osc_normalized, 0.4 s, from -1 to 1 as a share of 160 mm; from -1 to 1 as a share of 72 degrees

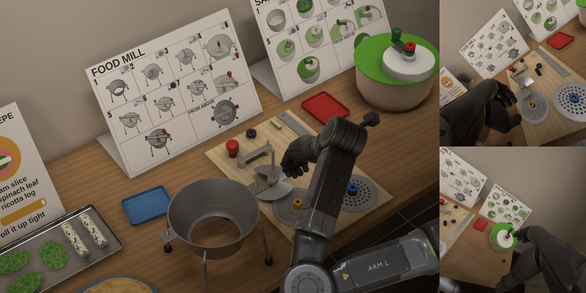R 436 -9 443, 0 0 -100, 100 0 0, 96, tips 15 -12 123, 21 106 124, 4 106 125, -13 107 122, -28 104 102. L 400 369 168, 0 0 -100, -97 -24 0, 24, tips 15 -28 124, 21 -66 125, 4 -67 125, -12 -66 122, -28 -69 110. Base. Camera -566 945 1350, 67 -26 -70, -41 -91 -6

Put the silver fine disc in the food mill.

[0.003, 0.000, -0.001, 0.000, 0.000, 0.000, -1.00, 0.000, 0.000, 0.000, 0.000, 0.000, 0.000, 0.000, 0.000, 0.000, 0.000, 0.000, 0.000, 0.000, 0.000, 0.000, 0.078, 0.002, 0.002, 0.001, 0.004, 0.216, 0.13, 0.000, 0.017, 0.000, 0.000, -0.017, 0.000, 0.000, -0.015, 0.000, 0.000, -0.022, 0.000, 0.005, -0.025, 0.001, 0.000, 0.000, 0.000]
